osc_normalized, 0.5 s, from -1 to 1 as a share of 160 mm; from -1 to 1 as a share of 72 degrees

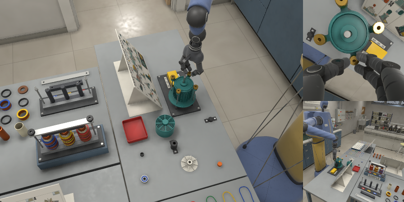R 582 -391 200, 0 -2 -100, 51 -86 2, 10, tips 0 -19 176, 15 15 178, -15 13 178. Base. Camera 1033 484 1357, -15 -54 -83, -96 27 0

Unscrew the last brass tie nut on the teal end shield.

[0.011, 0.003, 0.018, 0.001, -0.004, -0.712, 0.82, 0.000, 0.004, 0.006, 0.000, 0.007, 0.000, 0.000, 0.027, 0.000, 0.000, 0.000, 0.000]
